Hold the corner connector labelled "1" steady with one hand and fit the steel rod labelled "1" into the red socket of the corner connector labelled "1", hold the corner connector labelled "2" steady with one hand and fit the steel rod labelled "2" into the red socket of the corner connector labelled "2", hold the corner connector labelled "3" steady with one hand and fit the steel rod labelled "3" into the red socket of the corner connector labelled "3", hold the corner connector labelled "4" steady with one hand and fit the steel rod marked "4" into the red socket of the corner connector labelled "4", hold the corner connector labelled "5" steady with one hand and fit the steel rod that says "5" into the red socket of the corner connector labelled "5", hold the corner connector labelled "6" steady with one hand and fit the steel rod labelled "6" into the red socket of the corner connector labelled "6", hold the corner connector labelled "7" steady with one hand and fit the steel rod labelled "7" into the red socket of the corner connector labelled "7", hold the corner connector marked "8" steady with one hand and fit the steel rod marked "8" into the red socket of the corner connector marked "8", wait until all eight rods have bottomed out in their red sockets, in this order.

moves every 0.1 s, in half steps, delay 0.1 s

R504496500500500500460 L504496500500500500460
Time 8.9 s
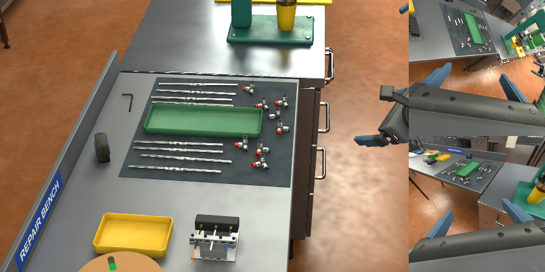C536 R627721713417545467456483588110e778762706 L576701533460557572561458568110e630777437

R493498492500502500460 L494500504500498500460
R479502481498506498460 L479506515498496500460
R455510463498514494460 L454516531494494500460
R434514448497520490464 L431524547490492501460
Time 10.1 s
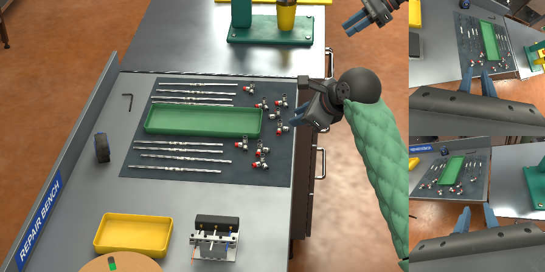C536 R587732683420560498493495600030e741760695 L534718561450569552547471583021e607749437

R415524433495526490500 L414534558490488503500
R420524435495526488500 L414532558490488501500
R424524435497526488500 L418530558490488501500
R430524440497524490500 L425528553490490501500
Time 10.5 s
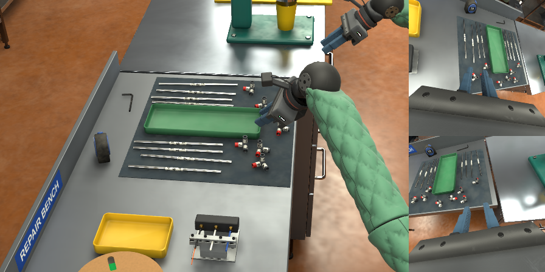C536 R569738670426566510511499599030e722757684 L515726573446573542539477589021e594727441

R438522446497520492500 L435526546492490501500
R453516459498516494500e437472460 L448518533494492500500
R462512466498514494500e450460477 L457512523496494502500
R466510470498512494500e455448487 L463510520496494502500
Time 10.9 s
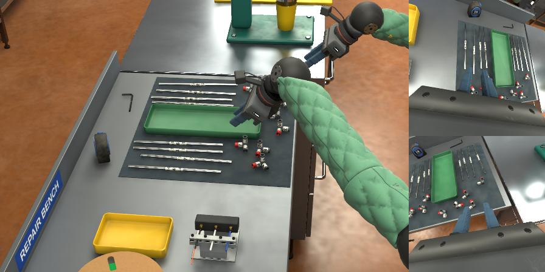C536 R557743661431570517524500597030e710752676 L503731581444575535534482592021e586696446

R466510468498510496500e455448485 L463512522496494500500
R462516464498512494500e451440481 L460514529494494500500
R455522461497514492500e442430474 L452520533494494498500
R447520457497516492500e435424462 L446524538494494498500
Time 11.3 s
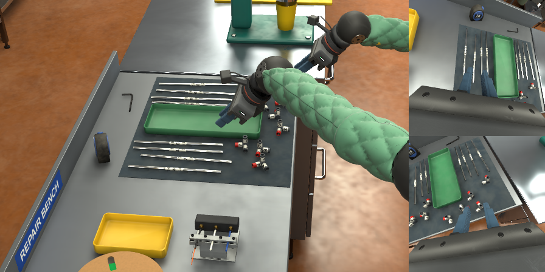C536 R548747653436574522532500595030e701740674 L493735587442576529530486594021e582665460

R449522457498516494500e435428454 L440528540492492501500
R451522455498516494500e434430446 L435532544492492501500
R461516462498514494500e442440446 L429532551492490501500
R476508476498510496500e457456457 L421536553490488499500
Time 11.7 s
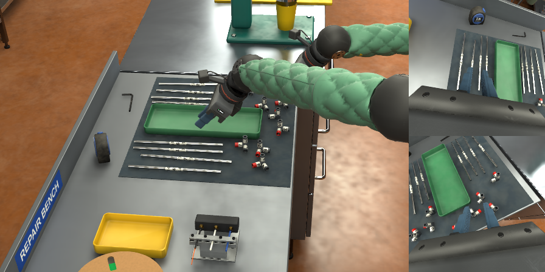C536 R538752645443577528543500590030e690726667 L479743597441578522524491597021e576653484

R491500491e474476472 L419538555490488501500
Re483492479 L423540555490490501500
R504494498 L431538549492492501500
L448528533494492500500
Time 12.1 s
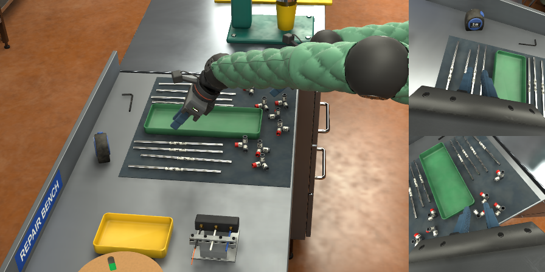C536 R536753644444578528545500590030e689722666 L462752608441580512517498599021e571654513

L469514518
L488502505498498502500
R504494498
hold
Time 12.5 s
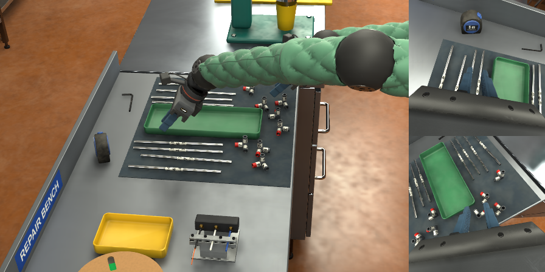C536 R536753644444578528545500590030e689722666 L458755611440579509515500599021e571656520

hold
hold
R502498500 L504496500
hold
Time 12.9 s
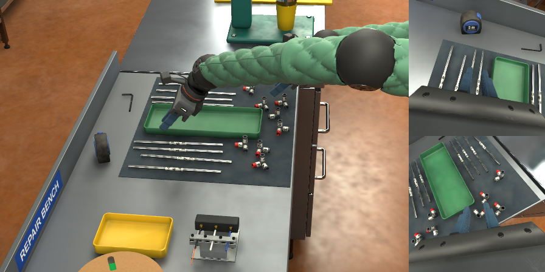C536 R536753644444578528545500590030e689722666 L458755611440579509515500599021e571656520

hold
R506494498 L506490496
R506492498 L508488495
R506492498 L506490496
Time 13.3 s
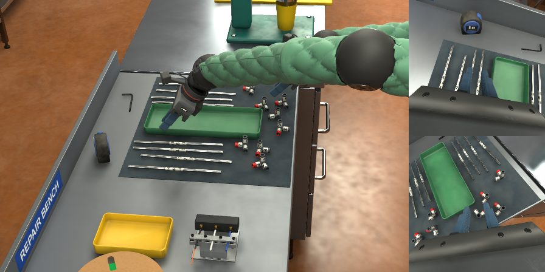C536 R536753644444578528544500590030e689722666 L458754611440579509515500599021e571655519

hold
L504496498
hold
R504498498
R504512496
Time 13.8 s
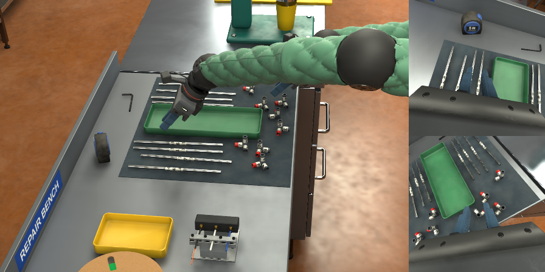C536 R536752644444578528545500590030e689722666 L458754610440579509515500599021e571655519

R506532496
R506552494
R506560494498498500500
R504556494
